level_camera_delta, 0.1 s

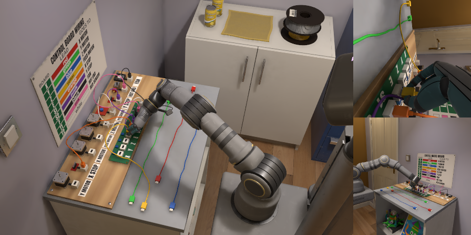R -182 1055 897, -64 76 6, -30 -17 -94, 1, tips 9 32 103, 15 55 105, 6 37 53. Base. Camera 1960, 0 74 68, 100 0 0

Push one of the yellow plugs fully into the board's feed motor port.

R500508500500500499499t506517493i502479492m500500500 B500500500
